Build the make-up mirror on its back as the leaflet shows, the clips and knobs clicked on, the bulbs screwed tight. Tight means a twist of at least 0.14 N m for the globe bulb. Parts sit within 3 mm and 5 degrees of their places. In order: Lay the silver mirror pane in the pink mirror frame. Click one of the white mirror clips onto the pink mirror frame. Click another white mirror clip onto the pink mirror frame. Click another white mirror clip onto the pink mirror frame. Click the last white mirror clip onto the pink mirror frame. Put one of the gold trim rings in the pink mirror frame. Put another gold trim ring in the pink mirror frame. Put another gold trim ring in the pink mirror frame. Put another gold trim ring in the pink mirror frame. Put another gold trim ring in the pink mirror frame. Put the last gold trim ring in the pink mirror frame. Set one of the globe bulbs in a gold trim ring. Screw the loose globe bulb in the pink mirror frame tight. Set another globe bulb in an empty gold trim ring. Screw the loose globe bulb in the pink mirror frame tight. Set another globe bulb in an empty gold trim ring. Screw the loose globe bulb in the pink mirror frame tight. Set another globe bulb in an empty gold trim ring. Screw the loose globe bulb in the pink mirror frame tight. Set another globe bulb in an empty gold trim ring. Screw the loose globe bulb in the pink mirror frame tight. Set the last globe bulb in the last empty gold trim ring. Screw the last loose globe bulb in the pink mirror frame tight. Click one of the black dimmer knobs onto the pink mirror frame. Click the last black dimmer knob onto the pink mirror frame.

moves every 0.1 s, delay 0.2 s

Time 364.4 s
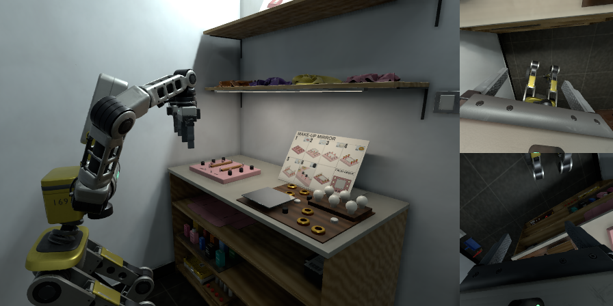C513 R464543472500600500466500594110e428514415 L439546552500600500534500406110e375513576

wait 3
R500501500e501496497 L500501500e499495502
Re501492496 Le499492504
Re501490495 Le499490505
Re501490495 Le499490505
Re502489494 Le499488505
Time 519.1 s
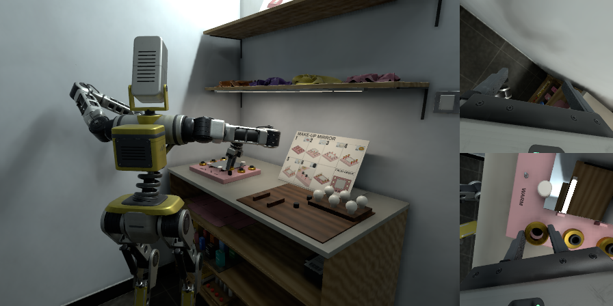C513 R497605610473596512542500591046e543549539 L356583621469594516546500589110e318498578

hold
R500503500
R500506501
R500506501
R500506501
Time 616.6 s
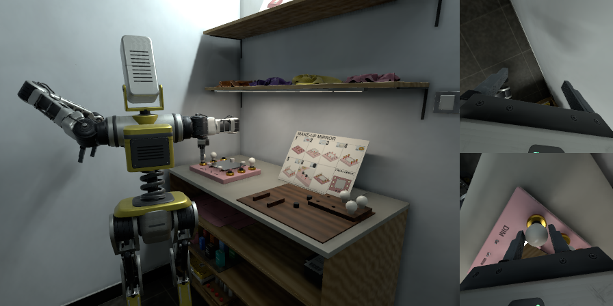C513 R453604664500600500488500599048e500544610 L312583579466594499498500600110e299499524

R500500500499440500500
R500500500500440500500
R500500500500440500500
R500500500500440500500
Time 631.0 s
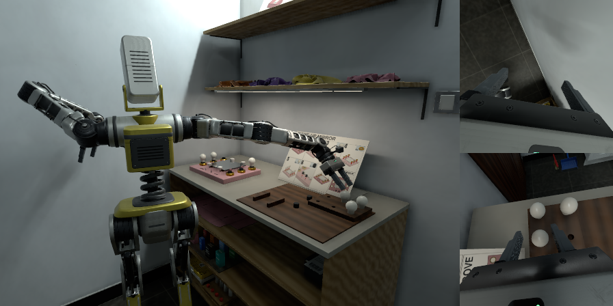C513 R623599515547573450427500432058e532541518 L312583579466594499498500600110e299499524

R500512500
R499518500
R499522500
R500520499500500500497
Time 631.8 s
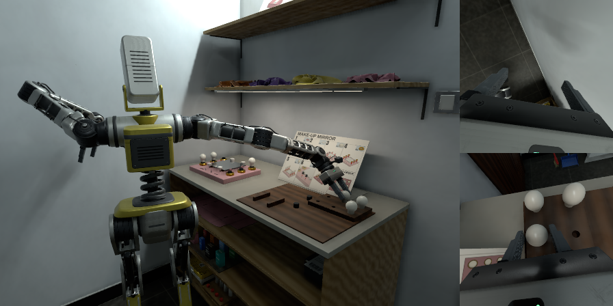C513 R623610515547573450427500432051e532547521 L312583579466594499498500600110e299499524

R500500500500500500496
hold
R500500500500500500496
hold
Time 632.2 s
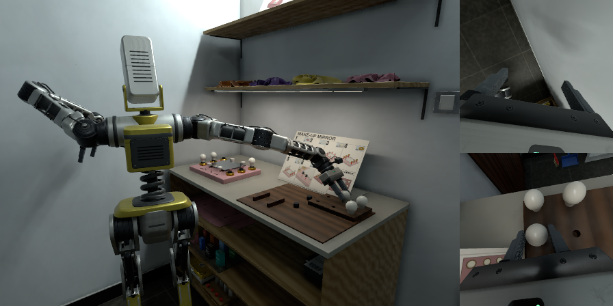C513 R623611515547573450427500432047e533547521 L312583579466594499498500600110e299499524

R500500500500500500496
hold
R500500500500500500496
hold
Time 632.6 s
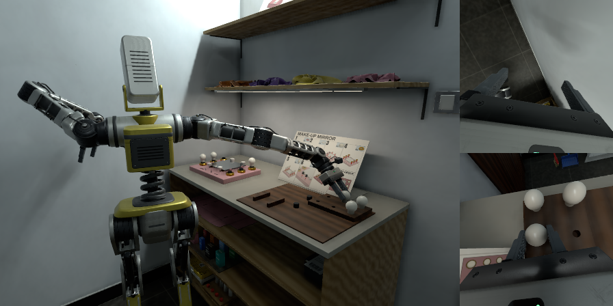C513 R623611515547573450427500432040e533547521 L312583579466594499498500600110e299499524

R500500500500500500496
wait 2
R500494500
R500486500
R499474503
R499464509500499500500
R499459520500496500500e500478495
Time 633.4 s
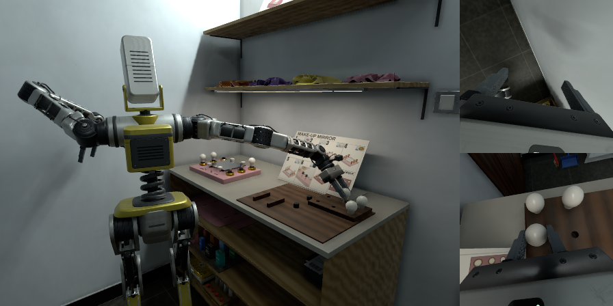C513 R623607515547573450427500432040e532546520 L312583579466594499498500600110e299499524

R498459530499493500500e499480497
R497464538499492500500
R496469543500491500500
R496474548500490500500
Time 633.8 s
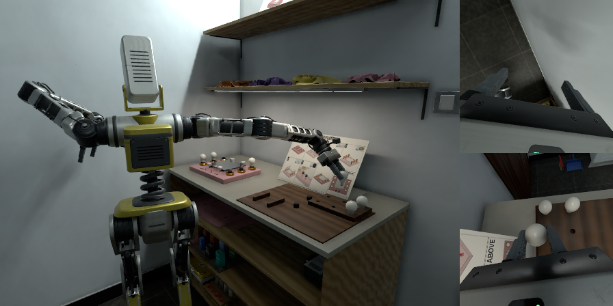C513 R622589526550573453432500427040e532536518 L312583579466594499498500600110e299499524

R495476549500490500500
R493479549500491500500
R491481550500490500500e504494514
R489483551500490500500
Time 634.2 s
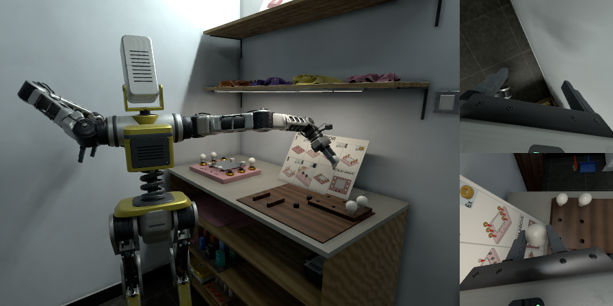C513 R620578546556573461443500418040e533529522 L312583579466594499498500600110e299499524

R487484550500490500500
R485485550500491500500
R483486550500491500500
R481488550500490500500e503499517
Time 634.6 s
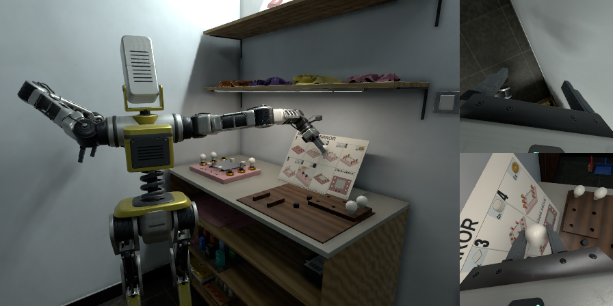C513 R614570568562573470456500410040e534526528 L312583579466594499498500600110e299499524

R479489549500490500500e503502517
R477490548500490500500
R475491547500490500500
R473493546500490500500
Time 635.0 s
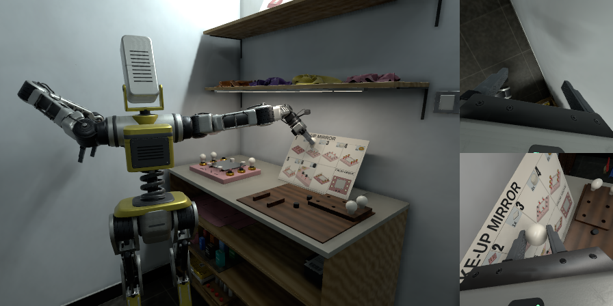C513 R605565590565573479470500405040e536525536 L312583579466594499498500600110e299499524

R471496545500490500500
R469500545500490500500e501506521
R468505544501490500500e501509521
R468512541501490500500
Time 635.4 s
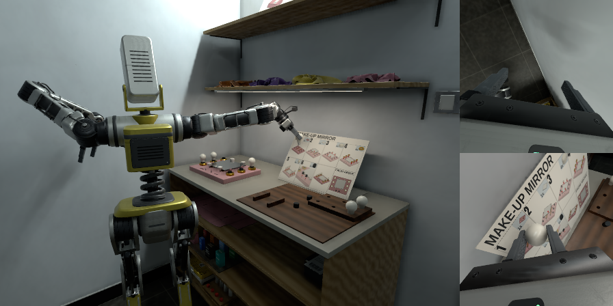C513 R593562610568573489485500401040e536524545 L312583579466594499498500600110e299499524

R469521538500490500500
R474532532500491500500
R480540524500493501500
R487543515500495501500
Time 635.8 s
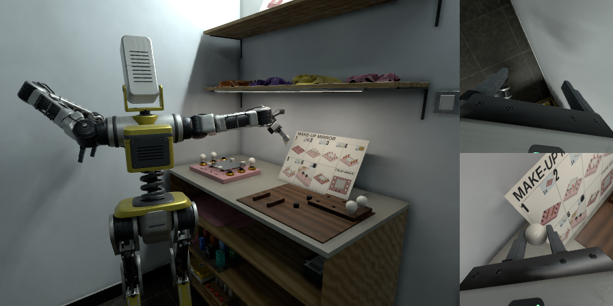C513 R579569627569573500500500400040e536528554 L312583579466594499498500600110e299499524

R492541508
R497530504500499500500
R499518501
R500508500
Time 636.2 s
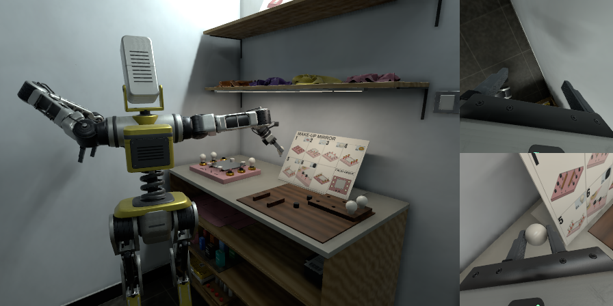C513 R574587633568573504505500400040e536530560 L312583579466594499498500600110e299499524

hold
R500500500
hold
B500500501
B500500510
B500500527
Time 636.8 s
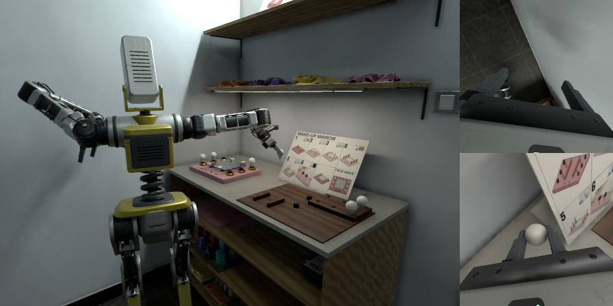C513 R574590633568573504506500400040e535530562 L312583579466594499498500600110e299499524

R499500501 B500500544
R498500501 L499500499 B500500556
R498500501 B500500560
B500500557
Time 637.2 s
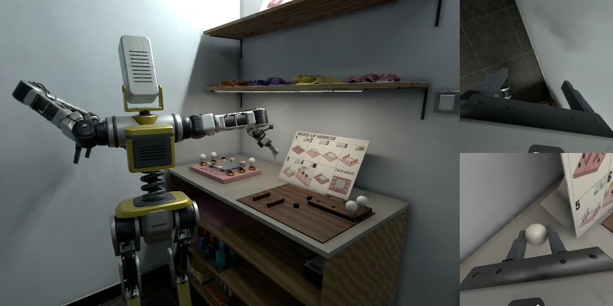C513 R564590645568573509513500401040e532530570 L308583571466594497490500600110e298499515

B500500547
B500500532
R502500499 B500500514
R503500499 L501500501
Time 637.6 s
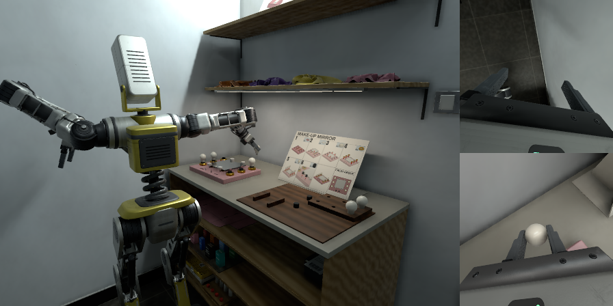C513 R540590668565573520529500404040e520531589 L300583552467594491474500597110e299499495

R502500499
hold
hold
hold
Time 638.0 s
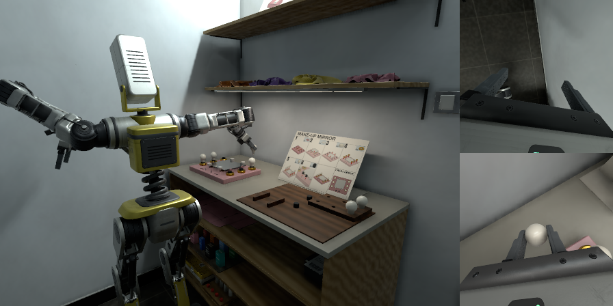C513 R537590671565573522532500405040e519530591 L299583550467594490472500596110e300499493

R496500503500495500500
R491500506500488500500
R484501510500478500500
R476501515500468500500
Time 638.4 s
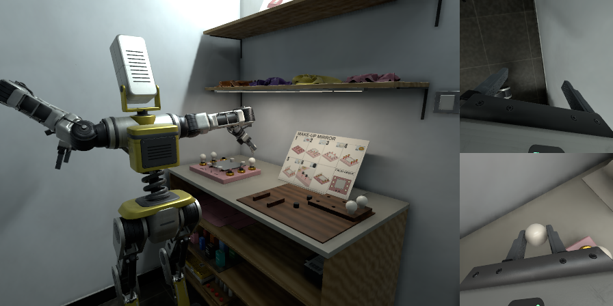C513 R535590671564573525537500407040e519530591 L299583550467594490472500596110e300499493

R469501519500461500500
R465501520500457501500
R463501519500456501500
R463502517500457501500e502495492
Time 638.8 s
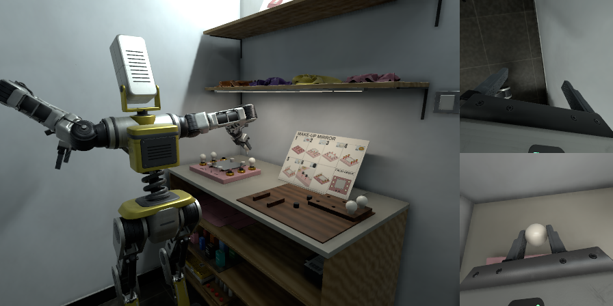C513 R524590678544573552577499436040e521527586 L299583550467594490472500596110e300499493

R468501514500463500500
R474500511500469500500e497492504
R477500509500473500500
R478501508500474500500
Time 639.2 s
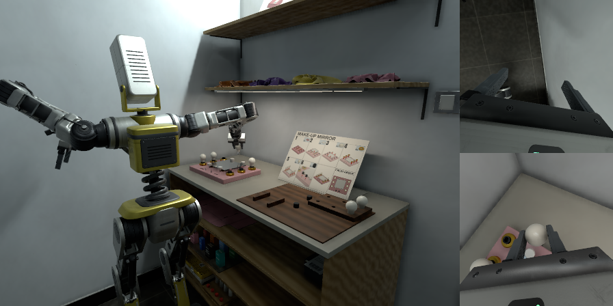C513 R509591685507573567599500490040e522524582 L299583550467594490472500596110e300499493

R479501508500474500500
R479501508500474500500
R476502507500473500500
R472503508500468500500
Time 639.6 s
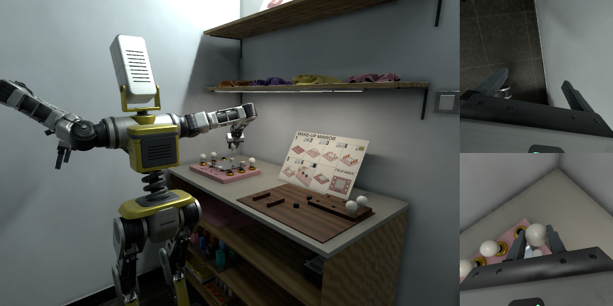C513 R500591688481574565596500528040e521525585 L299583550467594490472500596110e300499493

R470503508500464500500
R473503507500467500500
R479504505501475500500
R488505503501486500500
